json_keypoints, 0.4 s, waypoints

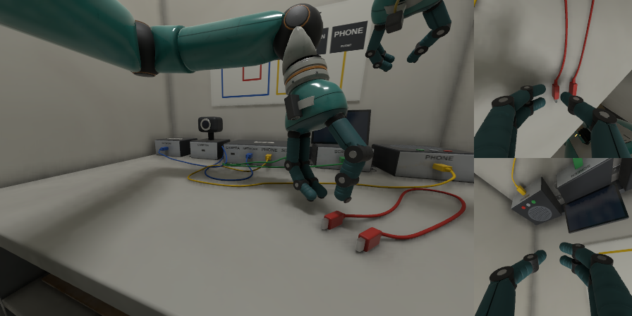R 682 14 1120, 77 -13 -63, 17 99 0, 20, tips 0 -19 145, 12 18 147, -12 18 147. L 411 86 894, -16 -30 -94, -43 -84 34, 22, tips 0 20 146, 12 -19 147, -12 -19 147. Base. Head 38 12. Camera 172 58 982, 77 60 -21, 62 -79 0
{"right": {"points": [590.0, 29.3, 1195.4, 678.8, -6.0, 1120.2, 685.5, 33.2, 1120.2], "thumb": [0.0, -18.9, 145.1], "index": [11.5, 18.1, 146.9], "middle": [-11.5, 17.8, 146.8]}, "left": {"points": [429.5, 122.2, 1007.1, 401.8, 68.3, 901.4, 419.9, 103.7, 887.0], "thumb": [0.0, 20.3, 145.6], "index": [11.5, -19.3, 146.9], "middle": [-11.5, -19.0, 146.8]}, "base": [0.0, 0.0, 0.000], "head": [0.664, 0.211]}

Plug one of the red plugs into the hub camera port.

{"right": {"points": [589.8, 28.9, 1195.6, 678.7, -6.5, 1120.4, 685.4, 32.9, 1120.5], "thumb": [0.0, -19.0, 144.8], "index": [11.5, 17.9, 146.7], "middle": [-11.5, 17.5, 146.5]}, "left": {"points": [427.6, 119.8, 1000.0, 402.7, 68.7, 893.0, 416.6, 97.5, 881.4], "thumb": [0.0, 15.3, 144.6], "index": [11.5, -15.3, 145.9], "middle": [-11.5, -15.0, 145.8]}, "base": [-0.1, 0.1, 0.000]}
